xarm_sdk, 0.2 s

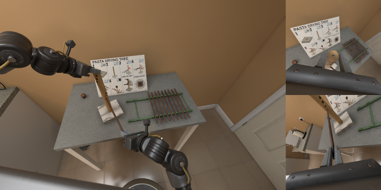R 356 135 190, 42 75 -51, 53 -66 -54, 9. L 577 318 393, 70 -31 -64, -41 -91 0, 35. Base. Head 8 48. Camera 128 11 746, 66 9 -74, 14 -99 0
right.set_servo_cartesian([356.1, 135.4, 189.7, -133.3, -42.5, 3.2])
right.set_gripper_position(66)
left.set_servo_cartesian([576.9, 318.2, 392.5, 179.9, -49.8, -23.9])
left.set_gripper_position(270)
base.move(0.0, 0.0, 0.0)
head.move(7.9, 48.1)

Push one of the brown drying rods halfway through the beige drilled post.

right.set_servo_cartesian([357.4, 136.1, 189.8, -133.3, -42.5, 3.2])
right.set_gripper_position(0)
left.set_servo_cartesian([576.7, 318.0, 393.5, 179.8, -50.0, -23.9])
left.set_gripper_position(1)
base.move(-0.2, 0.0, 0.0)
